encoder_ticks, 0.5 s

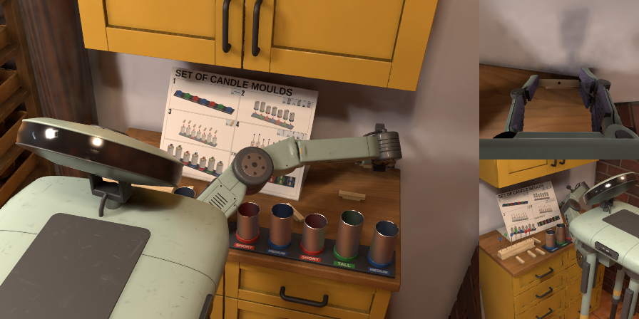R joints 22 111 117 48 100 71 -80, 895 -454 34, 71 4 -71, 12 -99 5, 71. Torso joints 611. Camera -478 -339 1017, 78 16 -60, 22 -97 3
2295,3310,3374,2589,3190,2855,1135,71,611

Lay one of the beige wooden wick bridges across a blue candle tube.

2106,3346,3187,2820,3190,2853,1258,58,612
